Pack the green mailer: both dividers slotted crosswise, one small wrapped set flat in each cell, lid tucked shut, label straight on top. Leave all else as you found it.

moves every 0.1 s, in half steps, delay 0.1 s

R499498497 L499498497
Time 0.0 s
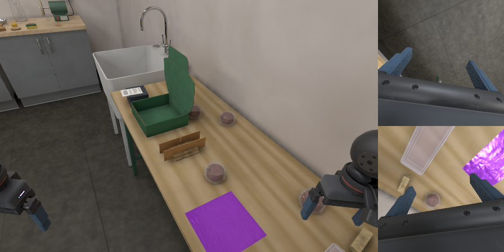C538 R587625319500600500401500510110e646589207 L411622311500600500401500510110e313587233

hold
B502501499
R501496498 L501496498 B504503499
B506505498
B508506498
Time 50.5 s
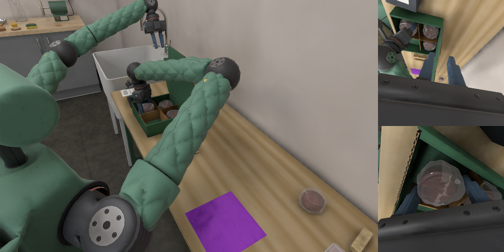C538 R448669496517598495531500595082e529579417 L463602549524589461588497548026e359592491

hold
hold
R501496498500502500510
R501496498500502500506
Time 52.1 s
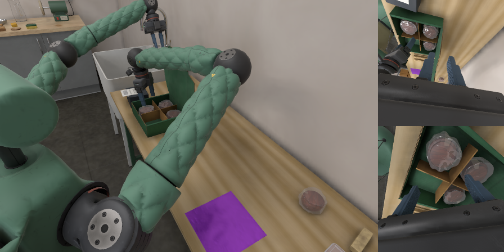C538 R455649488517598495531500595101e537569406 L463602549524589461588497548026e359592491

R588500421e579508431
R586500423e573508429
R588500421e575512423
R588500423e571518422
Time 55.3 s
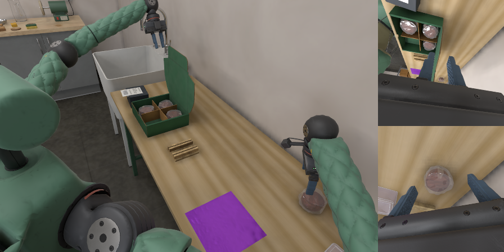C538 R609654369516599495529500596102e584635251 L463602549524589461588497548026e359593491

R529548474
R507532492
L496498499
hold
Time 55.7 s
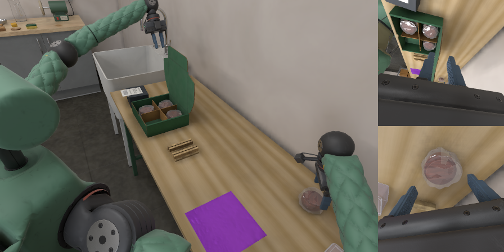C538 R618662362517598495528500596102e581641246 L463602549524589461588497548026e359593491

hold
hold
hold
R496496501
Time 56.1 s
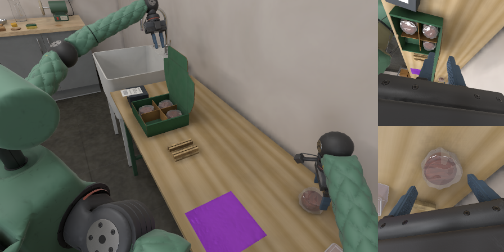C538 R617662362517598495528500596102e581641246 L463602549524589461588497548026e359593491

hold
hold
hold
R493516502
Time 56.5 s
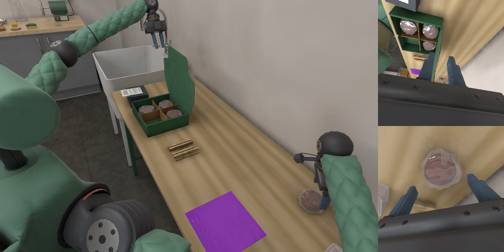C538 R617662362517598495528500596102e581641246 L463602549524589461588497548026e359593491

R488534505
R491546503
R494544500
R496526499
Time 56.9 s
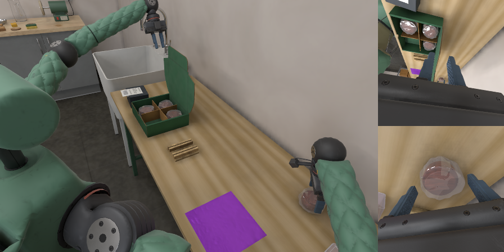C538 R616670363517598495528500596102e581641245 L463602549524589461588497548026e359593491

R499508497
hold
R498496499500500500493
hold
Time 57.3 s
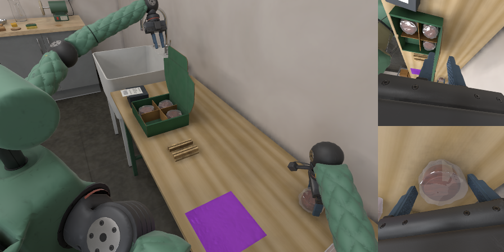C538 R616673363517598495528500596102e580642244 L463602549524589461588497548026e359593491

hold
hold
R498496499500500500493
hold
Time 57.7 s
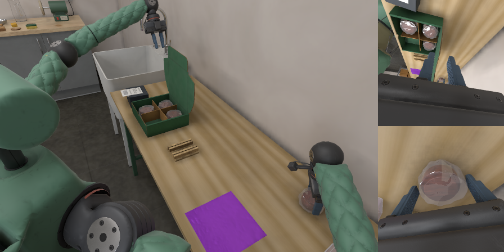C538 R616673363517598495528500596088e580641244 L463602549524589461588497548026e359593491

R496496499500500500493
hold
R498496499500500500493
hold
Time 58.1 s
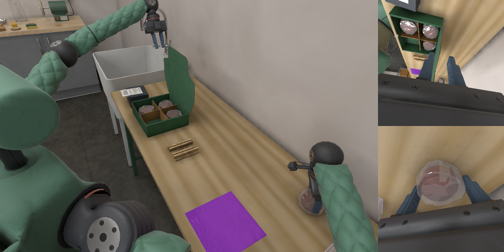C538 R616673363517598495528500596082e580641244 L463602549524589461588497548026e359593491

R498496499500500500493
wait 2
R496466501
R491436503
R471420518
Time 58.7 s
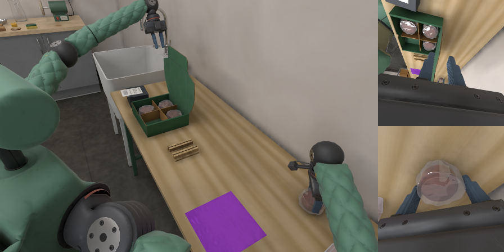C538 R616671363516598495528500596082e581641245 L463602549524589461588497548026e359593491

R447422533
R428442548
R415466557
R411482562500502500500
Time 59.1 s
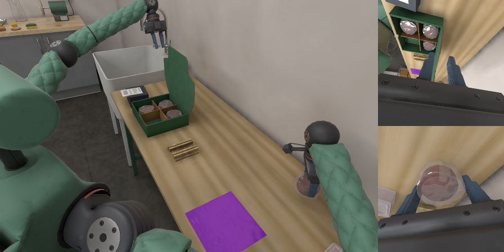C538 R606656370517598495528500596082e584634251 L463602549524589461588497548026e359593491

R409486561
R406486562
R407486560
R406486562e523442579
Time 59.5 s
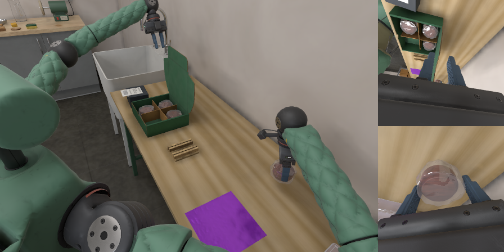C538 R588654383517598494529500596082e589624262 L463602549524589461588497548026e359593491

R408484563e520434582
R411484562e516432587
R409486561
R407486560502502501500
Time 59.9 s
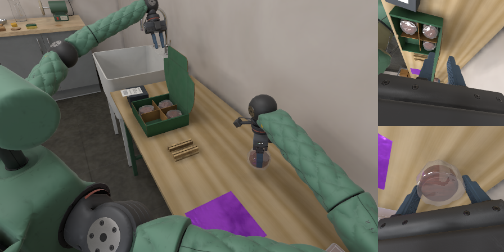C538 R569651396517598494529500596082e593612278 L463602549524589461588497548026e359593491

R409486561
R411484562e500438605
R409486561e494436609
R409484561e490442610
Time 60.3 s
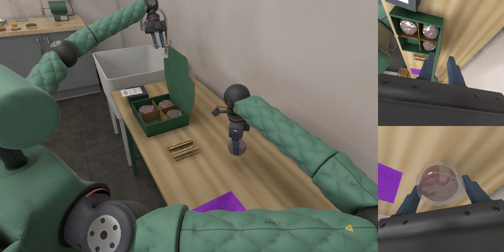C538 R550649410517598495530500595082e594599298 L463602549524589461588497548026e359592491

R407488560e484448615
R409488561e480452613
R411490562e475458616
R408494563e470460619
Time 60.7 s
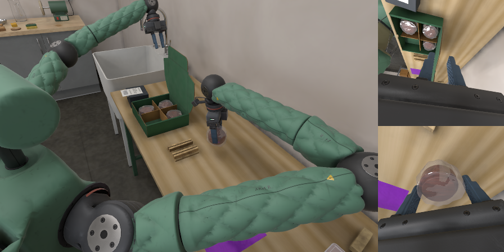C538 R531647423517598495530500595082e591587320 L463602549524589461588497548026e359592491

R406498562e463462621
R406500562e459468619
R409500561500502500500e457476614
R407502560e452482617
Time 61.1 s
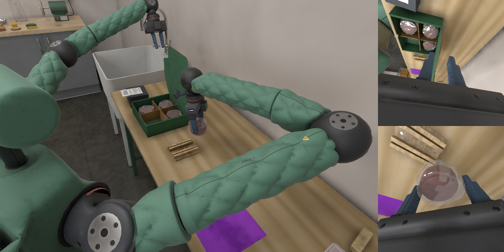C538 R512647436517598494530500595082e584578343 L463602549524589461588497548026e359592491

R409504561e447484613
R409504561e444486608
R409502561502500501500e441492605
R409504561e437496604
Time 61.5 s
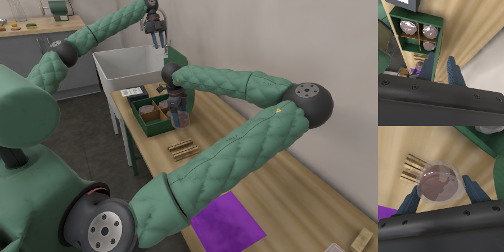C538 R493649449517598494531501595082e573573366 L463602549524589461588497548026e359592491

R411504560e435498599
R411504560e431502596
R412504558e431506591
R426502548e440510575
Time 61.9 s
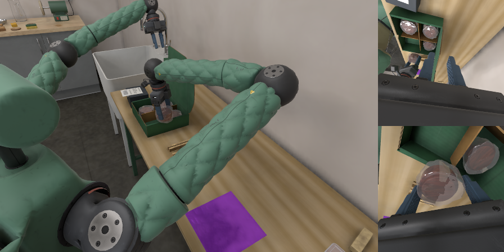C538 R474650463517598494531500595082e559571385 L463602549524589461588497548026e359592491

R442500536e454512559
R470498520502502501500e474512536
R490498505e493512517
Re499512508
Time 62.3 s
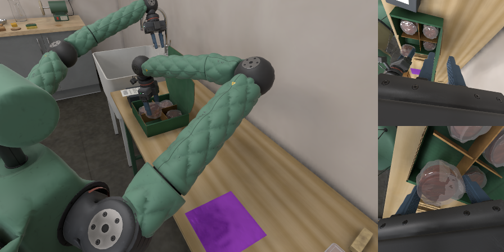C538 R461651471517598494531500595082e549570397 L463602549524589461588497548026e359592491

hold
hold
hold
R503498497
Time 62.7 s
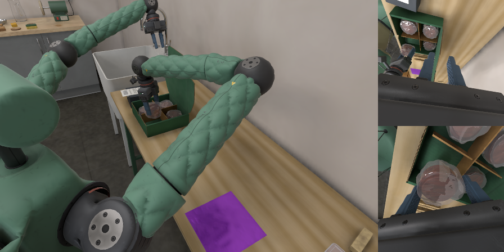C538 R461651471517598495532500595082e548570397 L463602549524589461588497548026e359592491

hold
hold
R501496496
hold
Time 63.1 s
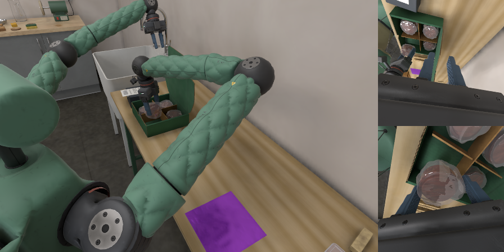C538 R461651471517598495532500595082e549570397 L463602549524589461588497548026e359592491

hold
R504516493
R507536490
R507552492
R504560495e501538521
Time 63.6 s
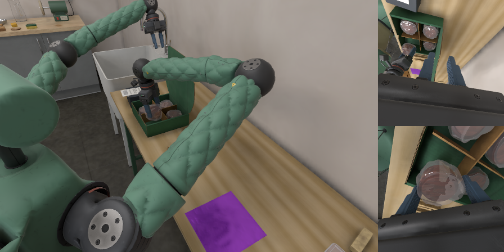C538 R462655470517598495532500595082e550572397 L463602549524589461588497548026e359592491

R501556498e500536521
R499546497e500534519
R499538497e501532517
R501530498e500526515
